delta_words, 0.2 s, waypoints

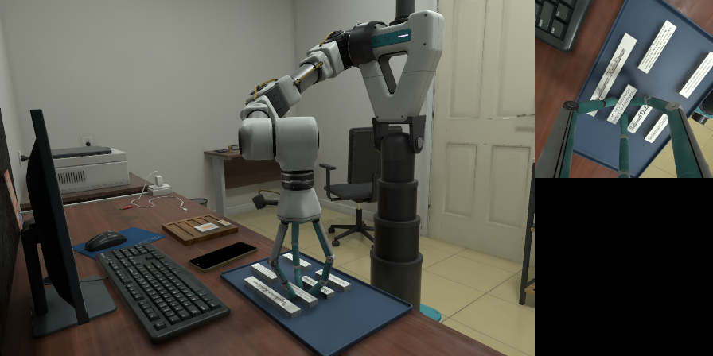R 49 337 611, 0 100 0, 82 0 57, 27, tips 0 -21 200, 17 10 199, -17 10 199. Base. Camera 355, -1 18 98, 100 5 0

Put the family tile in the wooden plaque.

R right 0 close 16t500507499i498498499m503497499 B500500500
